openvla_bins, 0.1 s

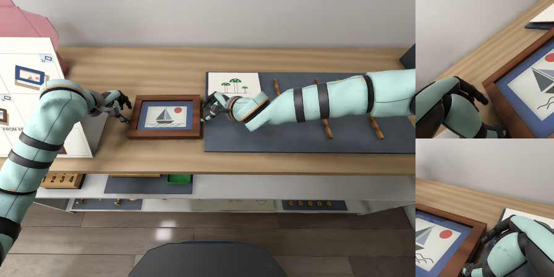R -10 -82 586, -63 38 68, 0 -87 49, 27, tips 17 12 104, 13 66 105, 5 36 62. L -249 -78 583, 20 47 86, 2 88 -48, 27, tips 16 -12 105, 14 -67 106, 5 -37 63. Base. Head 0 46. Camera 1255, 0 -51 -86

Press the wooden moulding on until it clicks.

128 126 118 133 131 127 137 127 124 128 128 132 128 128 128 128 129 125 119 135 128 128 141 126 131 128 128 124 128 128 128 128 128 128 128 128 128
